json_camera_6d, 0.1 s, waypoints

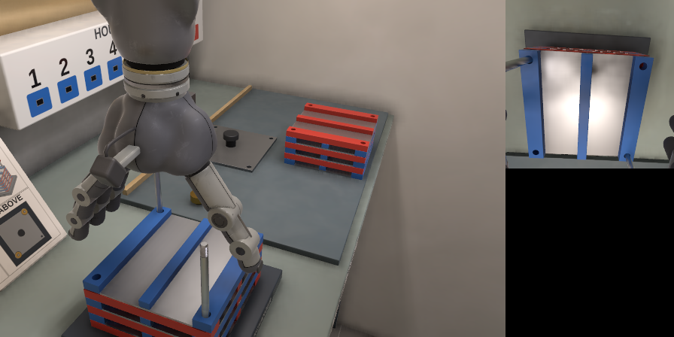R -98 76 505, -5 85 52, -94 -22 27, 152, tips 0 -102 171, 30 99 173, 0 99 173, -30 99 173. Base. Camera 462, 4 -86 -51
{"arm": {"position": [-0.098, 0.076, 0.505], "rotation": [-0.349, 0.473, -0.809, -0.936, -0.221, 0.274], "gripper": 0.152, "thumb": [0.000, -0.102, 0.171], "index": [0.030, 0.099, 0.173], "middle": [0.000, 0.099, 0.173], "ring": [-0.030, 0.099, 0.173]}, "base": [0.000, 0.000, 0.000]}

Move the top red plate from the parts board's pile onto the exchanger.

{"arm": {"position": [-0.089, 0.004, 0.471], "rotation": [-0.353, 0.468, -0.810, -0.934, -0.218, 0.282], "gripper": 0.152, "thumb": [0.000, -0.101, 0.171], "index": [0.030, 0.099, 0.173], "middle": [0.000, 0.099, 0.173], "ring": [-0.030, 0.099, 0.173]}, "base": [0.000, 0.000, 0.001]}
